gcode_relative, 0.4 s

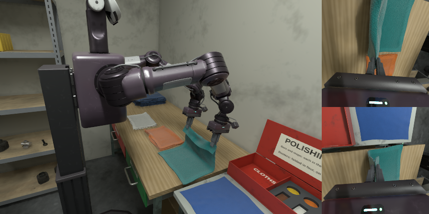R 547 -202 976, -20 0 -98, -98 0 20, 4. L 548 18 976, -20 0 -98, -98 0 20, 4. Base. Camera -36 -736 1441, 43 84 -34, 89 -45 3

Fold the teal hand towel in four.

T1 G91 G1 X0.9 Y-0.9 Z-1.4 A0.1 B0.5 C0.0 S0.0
T2 G91 G1 X0.5 Y0.3 Z-1.4 A0.0 B0.4 C-0.1 S0.0
